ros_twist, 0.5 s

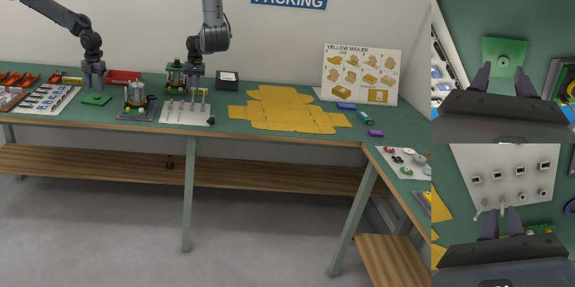R 271 -233 888, 0 0 -100, 0 100 0, 22. L 243 211 870, 0 0 -100, -26 -97 0, 50. Base. Camera -1240 -282 1501, 86 -5 -51, 0 -100 9

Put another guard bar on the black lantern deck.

right_twist: {linear: {x: 0.000, y: 0.000, z: 0.018}, angular: {x: 0.00, y: 0.00, z: 0.00}}
right_gripper: {position: 0.000}
left_twist: {linear: {x: 0.000, y: 0.000, z: 0.000}, angular: {x: 0.00, y: 0.00, z: 0.00}}
left_gripper: {position: 0.050}
cmd_vel: {linear: {x: 0.000, y: 0.000}, angular: {z: 0.000}}
